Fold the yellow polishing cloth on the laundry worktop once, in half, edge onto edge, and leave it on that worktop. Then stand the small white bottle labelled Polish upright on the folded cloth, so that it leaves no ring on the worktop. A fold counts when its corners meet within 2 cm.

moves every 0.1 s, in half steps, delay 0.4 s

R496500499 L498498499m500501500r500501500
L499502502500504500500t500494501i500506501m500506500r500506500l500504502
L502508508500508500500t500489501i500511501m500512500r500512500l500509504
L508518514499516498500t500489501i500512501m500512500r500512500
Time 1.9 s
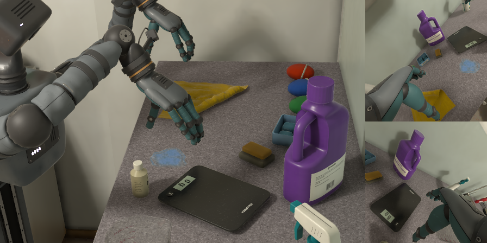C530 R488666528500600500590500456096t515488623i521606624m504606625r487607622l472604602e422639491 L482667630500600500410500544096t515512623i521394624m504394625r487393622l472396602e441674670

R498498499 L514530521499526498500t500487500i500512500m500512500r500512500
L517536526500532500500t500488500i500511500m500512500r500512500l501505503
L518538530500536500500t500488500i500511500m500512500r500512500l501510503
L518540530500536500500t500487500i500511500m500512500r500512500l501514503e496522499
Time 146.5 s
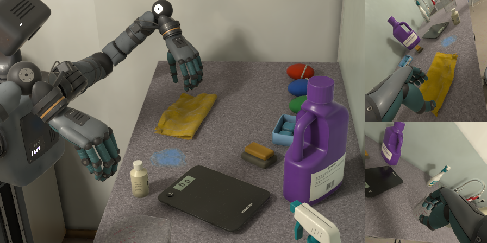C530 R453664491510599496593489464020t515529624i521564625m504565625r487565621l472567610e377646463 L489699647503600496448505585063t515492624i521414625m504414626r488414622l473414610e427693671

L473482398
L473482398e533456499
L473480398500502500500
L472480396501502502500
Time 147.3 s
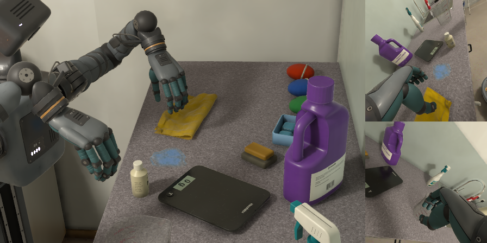C530 R453664491510599496593489464020t515529624i521564625m504565625r487565621l472567610e377646463 L478692602501600499450502587065t515493624i521413625m504413626r487413622l473412610e441680670

L472490396e562420432
L472496396498500501500
L475500397
L476502401498502501500
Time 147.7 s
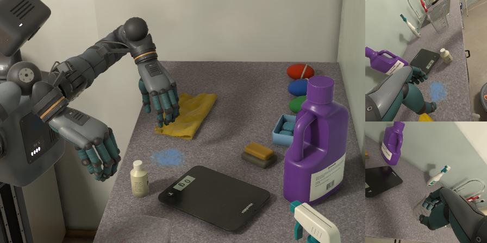C530 R453664491510599496593489464020t515529624i521564625m504565625r487565621l472567610e377646463 L473688579500600501451500587065t515493624i521413625m504413626r487413622l473412610e455661660

L478502409
L483502430e522468426
L490500455e516484450
L495498481e508494475
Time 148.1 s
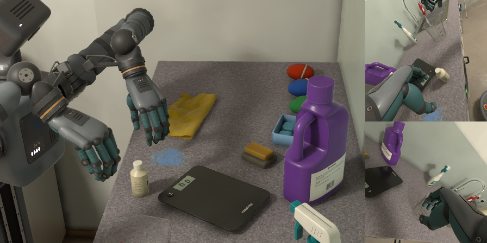C530 R453664491510599496593489464020t515529624i521564625m504565625r487565621l472567610e377646463 L467688557500600501451499587065t515493624i521413625m504413626r487413622l473412610e466645642

hold
hold
hold
hold
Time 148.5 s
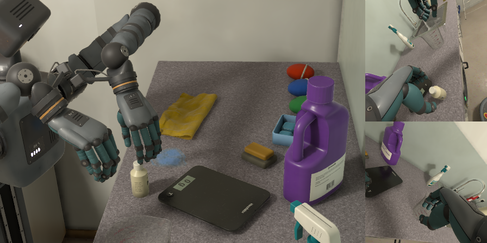C530 R453664491510599496593489464020t515529624i521564625m504565625r487565621l472567610e377646463 L464689543500600501452499588065t515493624i521413625m504413626r487413622l473412610e469640630

hold
L501500504
hold
L501500504
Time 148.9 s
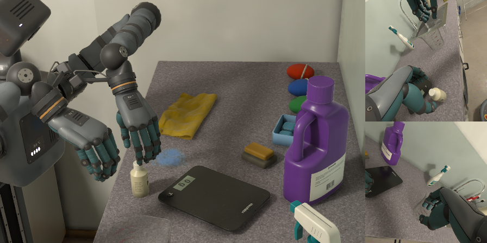C530 R453664491510599496593489464020t515529624i521564625m504565625r487565621l472567610e377646463 L464688543500600500452500588065t515493624i521413625m504413626r487413622l473412610e469640630

hold
L499500502
hold
L498504501
L498514501
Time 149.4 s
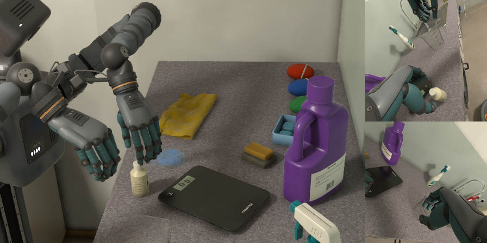C530 R453664491510599496593489464020t515529624i521564625m504565625r487565621l472567610e377646463 L464689543500600500452500588065t515493624i521413625m504413626r487413622l473412610e469641631

L498532499
L498550499
L498558501e508508492
L497554503e506504490
L497544503
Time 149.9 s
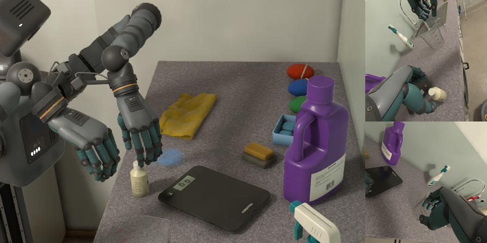C530 R453664491510599496593489464020t515529624i521564625m504565625r487565621l472567610e377646463 L464692543500600500452500588065t515493624i521413625m504413626r487413622l473412610e470641630

L499534502
L499522502
L499510502
hold
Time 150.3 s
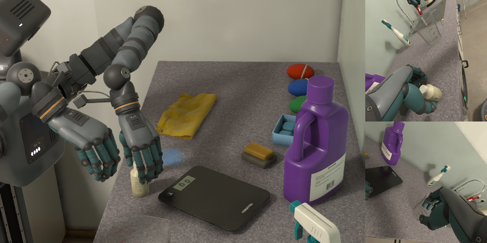C530 R453664491510599496593489464020t515529624i521564625m504565625r487565621l472567610e377646463 L464704543500600500452500588065t515493624i521413625m504413626r487413622l473412610e471643628

hold
Lt500497500i500503500m500502500r500502500l499499500
Lt500494500i500505500m500505500r500505500l499502500
Li500505500
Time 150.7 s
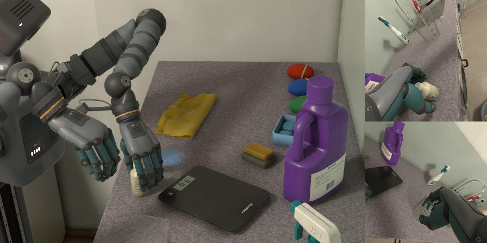C530 R453664491510599496593489464020t515529624i521564625m504565625r487565621l472567610e377646463 L464707543500600500452500588065t515493624i521413625m504413626r487413622l473412610e472644628

Lt500495500i500505500m500505500r500505500
Lt500495500i500505500m500505500r500505500l500503499
Li500505500m500505500r500505500
Lt500496500i500505500m500506500r500505500l500503500
Lt500497500i500505500m500506500r500505500l500505500
Lt500496500i500505500m500506500r500505500l500506500
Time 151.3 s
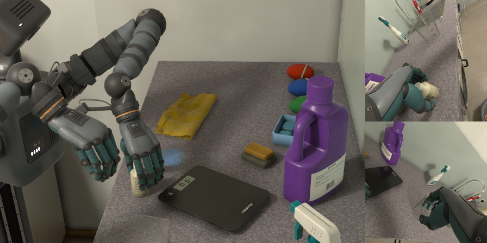C530 R453664491510599496593489464020t515529624i521564625m504565625r487565621l472567610e377646463 L464707543500600500452500588053t515487624i521419625m504419626r487418622l472414610e472644628

Li500505500m500506500r500505500l500504500
Lt500496500i500505500m500506500r500505500l500505500
Li500505500m500503500r500505500l500505500
Lt499501500i500505500m500500499r500505500
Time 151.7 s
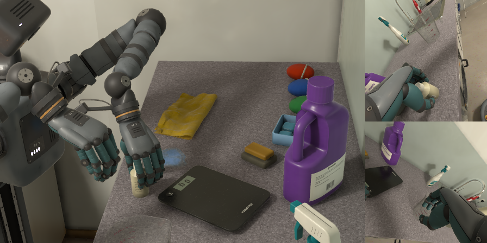C530 R453664491510599496593489464020t515529624i521564625m504565625r487565621l472567610e377646463 L464707543500600500452500588042t515483624i521426625m504426626r487424622l472420609e472644628

Li500502500r500505500l500505500
Lt500494499m500503499r500505500l500508500
Lt501487498i500503499m500505499r500504500
Lt501490499i500502499m500504500
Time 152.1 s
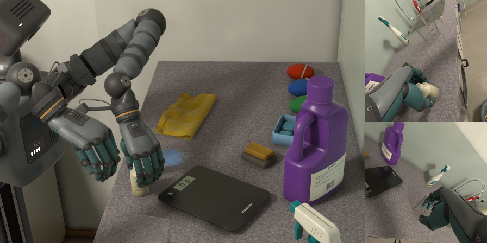C530 R453664491510599496593489464020t515529624i521564625m504565625r487565621l472567610e377646463 L464707543500600500452500588036t516481624i521431625m504430626r487431622l472426609e472644628

L499488504t501490499i500504499m500504499
L502470508i499505499m500505499
L504446515t501489498i499507498m500507498r500501500l500501500
L507430527500498500500
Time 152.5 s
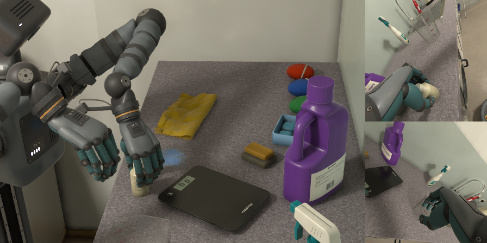C530 R453664491510599496593489464020t515529624i521564625m504565625r487565621l472567610e377646463 L464707543500600500452500588034t515480624i521431626m504430625r487436622l472434609e472644628

L515442556500494500500t500487497e473512563
L522468583500490500500t500486497i500507499e471540584
L528488596500488500500t500485497e466558590
L528496598502488499500m501507498
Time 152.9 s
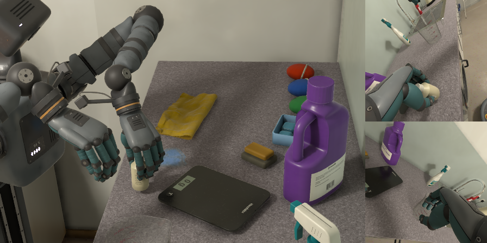C530 R453664491510599496593489464020t515529624i521564625m504565625r487565621l472567610e377646463 L465698545500600500451500587033t516479624i521432625m503431626r487437622l472435609e468641634

L529498600502488499500i500508498
L528498598502488499500
L530500598502488499500
L531500599502488499500
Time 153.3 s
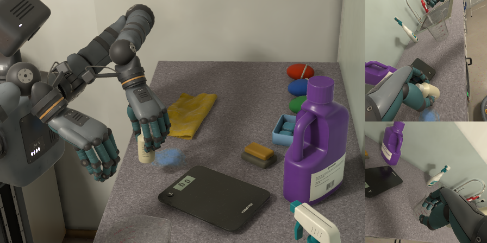C530 R453664491510599496593489464020t515529624i521564625m504565625r487565621l472567610e377647463 L470692563500600499445501583033t516479624i521432625m503431626r487438622l472436609e460653653

L531500599502486499500
L530498598502486499500
L530498598502488499500
L529498600502488499500e465548509
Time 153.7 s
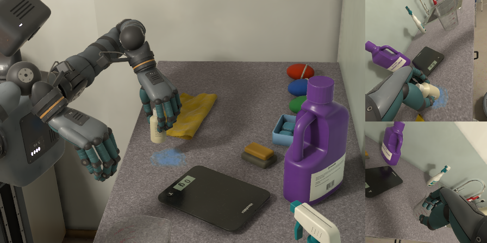C530 R453664491510599496593489464020t515529624i521564625m504565625r487565621l472567610e377647463 L477692584500600499438501578033t516479624i521432625m504431626r487438622l472436609e449670666

L529500600502486499500e469538506
L530504598502486499500e470528506
L528516590502490499500
L523528579
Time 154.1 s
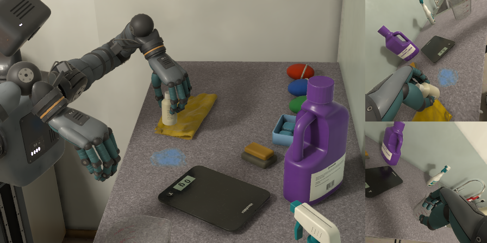C530 R453664491510599496593489464020t515529624i521564625m504565625r487565621l472567610e377647463 L483691603500600499432501573033t516479624i521432625m504431626r487438622l472436609e442682669

L517528556502498499500
L509522535502498499500
L502512516
hold
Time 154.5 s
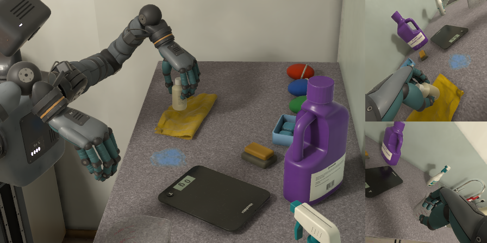C530 R453664491510599496593489464020t515529624i521564625m504565625r487565621l472567610e377647463 L490694626500600499425501566033t516479624i521432625m504431626r487438622l472436609e433692670

hold
L498498499
hold
hold
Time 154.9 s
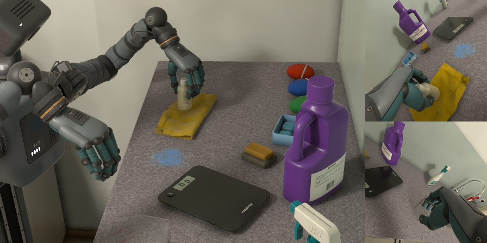C530 R453664491510599496593489464020t515529624i521564625m504565625r487565621l472567610e377647463 L492698633500600500425500566033t516479624i521432625m504431626r487438622l472436609e432694670

L497498497
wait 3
L496510499
L496522499
L498528499
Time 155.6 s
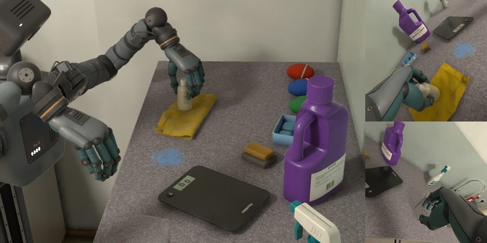C530 R453664491510599496593489464020t515529624i521564625m504565625r487565621l472567610e377647463 L492698632500600500425500566033t516479624i521432625m504431626r487438622l472436609e432694670

L498526499
L498522499
L496516499
L496508499
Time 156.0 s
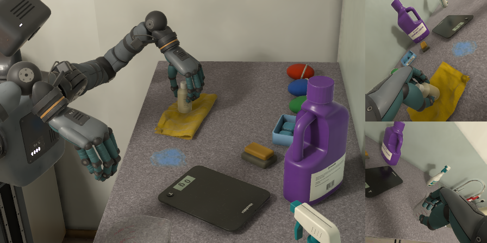C530 R453664491510599496593489464020t515529624i521564625m504565625r487565621l472567610e377647463 L492703632500600500425500566033t516479624i521432625m504431626r487438622l472436609e430696670

hold
L498500501
hold
Lt501489498i499505499m500506498
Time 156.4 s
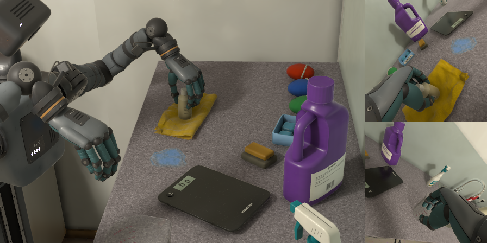C530 R453664491510599496593489464020t515529624i521564625m504565625r487565621l472567610e377647463 L492706632500600500425500566033t516479624i521432625m504431626r487438622l472436609e428698669

Lt500496500i500502500m500502500
Lt500501500i500499500m500499500r500499500l500499500
Lt500501500i500499500m500498500r500498500l500498500
Lt500501500i500498500m500498500r500497500l500497500
Lt500502500i500497500m500497500r500497500l500497500
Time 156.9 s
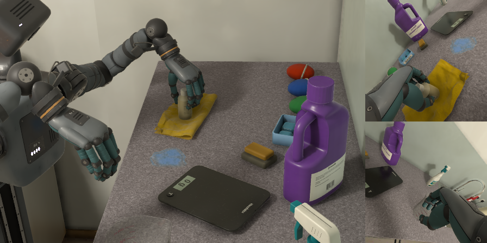C530 R453664491510599496593489464020t515529624i521564625m504565625r487565621l472567610e377647463 L492706632500600500425500566033t516479624i521432625m504431626r487438622l472436609e428698669

Lt500505500i500493500m500493500r500493500l500493500
Lt499510500i500488500m500489500r500485500l500485500
Li500488500m500490500l500483500
Lt499505500i500492500r500488500
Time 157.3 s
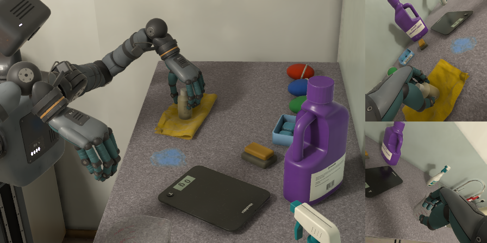C530 R453664491510599496593489464020t515529624i521564625m504565625r487565621l472567610e377647463 L492706632500600500425500566037t516482625i521430626m504429626r487435622l472433609e428698669

Lt500501500r500493500l501494500
hold
L498496499t500501500i500499500m500498500r500496500l500498500
L498484499t500506500i500493500m500492500r500492500l501497500
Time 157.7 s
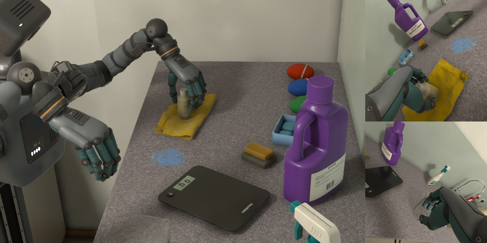C530 R453664491510599496593489464020t515529624i521564625m504565625r487565621l472567610e377647463 L492706632500600500425500566058t515490625i521418626m504418626r487421622l472417610e428698669

L498468499t500512500i500488500m500487500r500487500l500492498
L498444499t500516500i500483500m500484500r500486499l500488495
L496424501t500516498i500484498m500484499r500487500l500489495
L486414510l499490495
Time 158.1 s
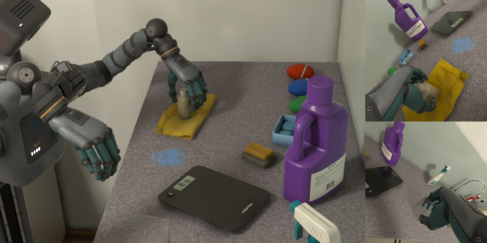C530 R453664491510599496593489464020t515529624i521564625m504565625r487565621l472567610e377647463 L492706632500600500425500566060t515491625i521416626m504416626r487416622l473413609e428698669

L474412519r500494500
L465416526r500496500
L464426528l500498499
L471446522e507468502
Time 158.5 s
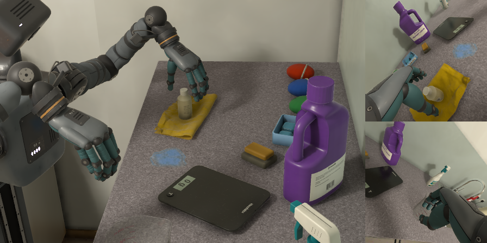C530 R453664491510599496593489464020t515529624i521564625m504565625r487565621l472567610e377647463 L492693633500600500425500566096t515509624i521397625m504397626r487398622l473401605e435690670

L481466513e490468509
L489484505
hold
hold
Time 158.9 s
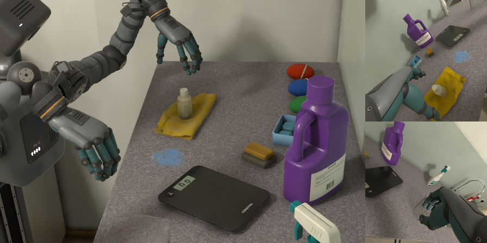C530 R453664491510599496593489464020t515529624i521564625m504565625r487565621l472567610e377647463 L486677638501600500425501566096t515512623i521398625m504394625r487393622l472396602e439685670

hold
hold
hold
hold
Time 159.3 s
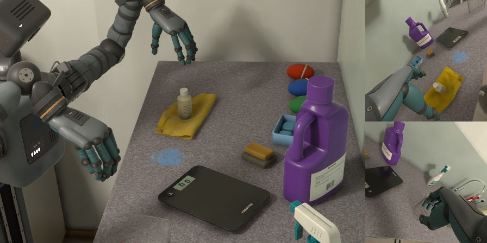C530 R453664491510599496593489464020t515529624i521564625m504565625r487565621l472567610e377647463 L484673640500600500425500566096t515512623i521398625m504394625r487393622l472395602e438681671

hold
hold
L498498501
hold
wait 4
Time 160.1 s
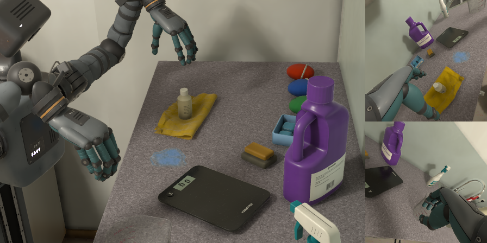C530 R453664491510599496593489464020t515529624i521564625m504565625r487565621l472567610e377647463 L484673640500600500425500566096t515512623i521397625m504394625r487393622l472395602e438681671

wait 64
Rt500495500i500505500m500505500r500505500l500506500
Rt500489500i500511500m500511500r500511500l500511500
Rt500484500i500516500m500515500r500515500l500515500
Rt500482500i500518500m500516500r500517500l500517499
Rt500486500i500514500m500514500r500514500l501513499
Rt500491500
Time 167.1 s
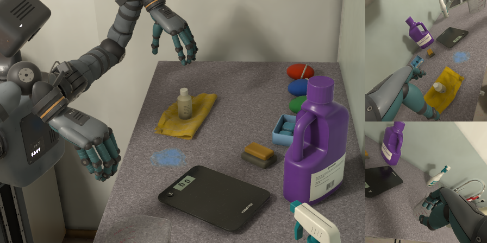C530 R453664491510599496593489464029t515525624i521569625m504569625r487569621l472572610e377647463 L484673640500600500425500566096t515512623i521396625m504394625r487393622l472395602e438681671

hold
Rl500501500
hold
hold
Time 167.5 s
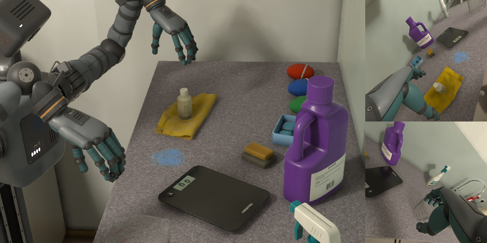C530 R453664491510599496593489464065t515507624i521587625m504587626r487588621l473589609e377647463 L484673640500600500425500566096t515512623i521396625m504394625r487393622l472395602e438681671

hold
hold
hold
hold
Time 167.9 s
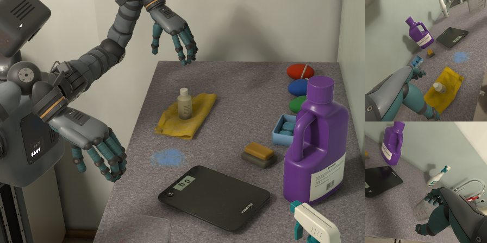C530 R453664491510599496593489464068t515505624i521588625m504588626r487588621l473591609e377647463 L484673640500600500425500566096t515512623i521396625m504394625r487393622l472395602e438681671

hold
hold
hold
hold
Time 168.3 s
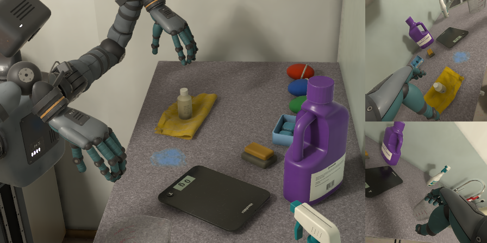C530 R453664491510599496593489464068t515505624i521588625m504588626r487588621l473591609e377647463 L484673640500600500425500566096t515512623i521396625m504394625r487393622l472395602e438681671

hold
hold
hold
hold
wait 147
done
